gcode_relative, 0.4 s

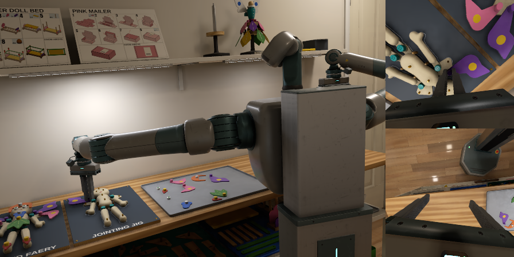R 419 -406 1111, 0 0 -100, 0 100 0, 128. L 547 761 815, 0 0 -100, 42 91 0, 15. Base. Camera -920 519 1356, 97 -18 -18, -19 -98 -8

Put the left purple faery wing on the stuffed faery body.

T1 G91 G1 X0.2 Y0.9 Z0.3
T2 G91 G1 X-0.4 Y0.4 Z0.4 A-0.1 B0.1 C0.0 S22.9
